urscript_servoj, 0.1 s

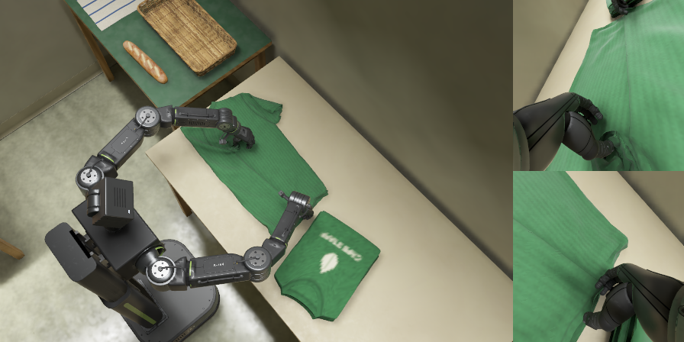R joints 85 38 -102 63 88 -66 26, 606 -275 43, -45 0 -89, 89 0 -45, 40, tips 13 15 104, 18 69 104, 3 65 105, -10 65 103, -23 66 92. L joints 84 23 -102 59 97 -50 -11, 641 108 44, -15 15 -98, -69 69 21, 37, tips 13 -15 104, 18 -64 105, 3 -64 105, -10 -65 103, -23 -66 91. Torso joints 689. Base. Camera 118 -734 2030, 23 33 -92, 77 -64 -4
servoj([1.4830, 0.6713, -1.7717, 1.1049, 1.5404, -1.1474, 0.4588]) # right
rq_move(129) # right
set_thumb([0.013, 0.015, 0.104]) # right
set_index([0.018, 0.069, 0.104]) # right
set_middle([0.003, 0.065, 0.105]) # right
set_ring([-0.010, 0.065, 0.103]) # right
set_little([-0.023, 0.066, 0.092]) # right
servoj([1.4694, 0.3993, -1.7783, 1.0343, 1.6967, -0.8755, -0.1880]) # left
rq_move(139) # left
set_thumb([0.013, -0.015, 0.104]) # left
set_index([0.018, -0.064, 0.105]) # left
set_middle([0.003, -0.064, 0.105]) # left
set_ring([-0.010, -0.065, 0.103]) # left
set_little([-0.023, -0.066, 0.091]) # left
set_torso([0.689])
set_base([0.000, 0.000, 0.0000])

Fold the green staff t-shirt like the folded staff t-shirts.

servoj([1.5061, 0.6510, -1.7600, 1.0659, 1.5576, -1.1809, 0.4336]) # right
rq_move(127) # right
set_thumb([0.013, 0.014, 0.104]) # right
set_index([0.018, 0.068, 0.105]) # right
set_little([-0.023, 0.067, 0.091]) # right
servoj([1.5134, 0.3919, -1.7992, 1.0349, 1.7332, -0.8931, -0.1865]) # left
rq_move(135) # left
set_thumb([0.013, -0.014, 0.104]) # left
set_index([0.018, -0.065, 0.105]) # left
set_middle([0.003, -0.065, 0.105]) # left
set_ring([-0.010, -0.065, 0.102]) # left
set_little([-0.023, -0.067, 0.091]) # left
set_base([0.000, 0.000, -0.0002])
